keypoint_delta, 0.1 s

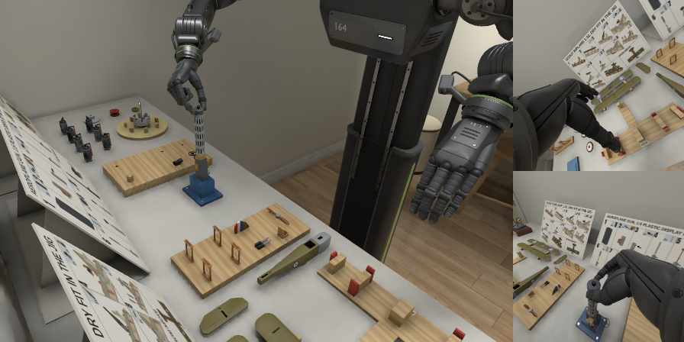R -122 339 779, 45 81 -38, -64 0 -77, 11, tips 13 22 105, 13 53 106, 5 37 54, -8 36 48, -18 34 44. L 272 307 426, 0 100 0, 73 0 68, 81, tips 13 10 103, 18 -89 104, 3 -90 105, -11 -90 102, -24 -88 86. Base. Camera 1384, 2 54 84, 100 -4 0

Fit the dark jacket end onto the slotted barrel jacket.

R500501500493500492506500509t501510498i501490497m500500500r500500500l500500500 L500500500500500500500500500
